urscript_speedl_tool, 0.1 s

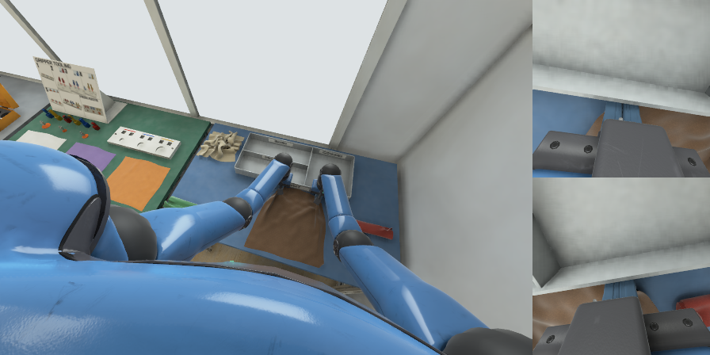R 249 883 414, 1 100 0, 96 -1 -29, 3. L 68 883 467, 0 100 0, 96 0 -29, 6. Base. Camera 896, 0 86 51, 100 0 0

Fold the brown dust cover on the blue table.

speedl(in_tool([0.000, 0.003, -0.005, 0.00, 0.00, 0.00]), a=5) # right
rq_move(253) # right
speedl(in_tool([0.002, -0.001, -0.005, 0.00, 0.00, 0.00]), a=5) # left
rq_move(236) # left
set_base([0.000, 0.000, 0.00])
